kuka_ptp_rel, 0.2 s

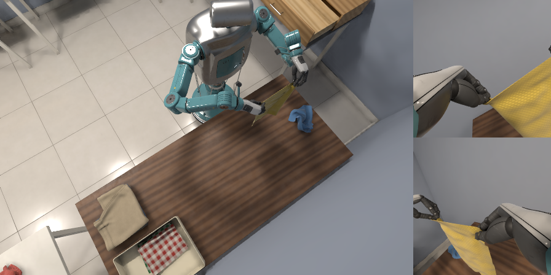R joints 93 53 -59 104 96 -52 58, 531 -108 455, -6 79 -62, 98 17 12, 0, tips 14 43 124, 22 50 126, 6 50 126. L joints 71 14 -22 122 25 -106 45, 537 104 462, 45 -32 -83, -88 -1 -47, 0, tips 12 -42 124, 21 -46 124, 3 -51 126. Torso joints 305. Base. Camera 783 -613 1487, -24 16 -96, 55 83 0

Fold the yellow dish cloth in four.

R: PTP_REL {A1 2.48, A2 -0.83, A3 -0.90, A4 0.32, A5 -2.60, A6 -3.21, A7 0.34}
L: PTP_REL {A1 -0.64, A2 -0.22, A3 0.64, A4 -0.04, A5 0.85, A6 -0.07, A7 0.30}
